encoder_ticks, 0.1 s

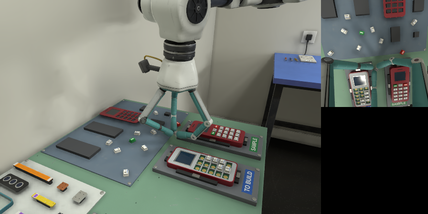R joints 95 9 -97 99 -96 85 10, 428 112 814, 7 -2 -100, -18 -98 1, 11, tips 0 -10 166, 12 6 167, -11 6 167. Torso joints 276. Base. Camera 117 402 1105, 70 -57 -43, -63 -78 -1
3125,2153,948,3169,953,3013,2167,11,0,-10,166,12,6,167,-11,6,167,276,0,0,2048

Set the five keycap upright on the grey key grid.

3137,2100,951,3282,910,3070,2675,8,0,-10,166,10,6,167,-9,5,166,276,0,0,2048
